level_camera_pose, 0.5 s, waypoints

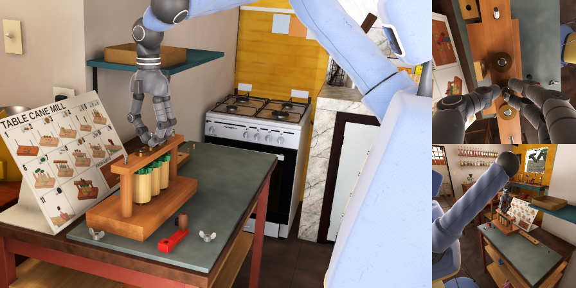R -146 357 1090, 5 100 -3, 85 -6 -52, 11, tips 0 -18 176, 15 16 177, -15 16 177. Base. Camera 573, 2 32 95, 100 -6 0
R464589523505600497585494448011t500500500i500500500m500500500 B500500500

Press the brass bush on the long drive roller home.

R464595523504600498586495448008t500504499i500499500m500498500
